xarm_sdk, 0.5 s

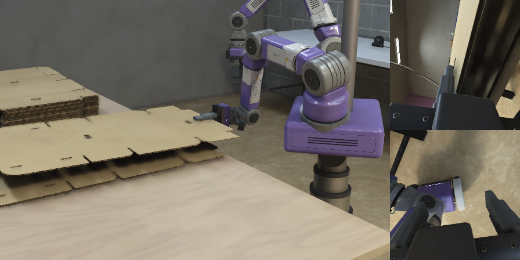R 380 -250 171, 0 0 -100, 0 -100 0, 94. L 475 11 67, 70 71 3, 2 2 -100, 8. Camera -25 1876 637, 25 -92 -30, -97 -26 -1
right.set_servo_cartesian([380.1, -250.1, 170.7, 180.0, 0.0, 0.0])
right.set_gripper_position(850)
left.set_servo_cartesian([474.7, 11.2, 67.3, -88.1, -0.1, -44.7])
left.set_gripper_position(75)

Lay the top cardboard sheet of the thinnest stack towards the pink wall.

right.set_servo_cartesian([379.9, -250.3, 170.8, 180.0, 0.0, 0.0])
left.set_servo_cartesian([499.1, 62.6, 108.9, -86.8, -0.1, -43.9])
left.set_gripper_position(1)
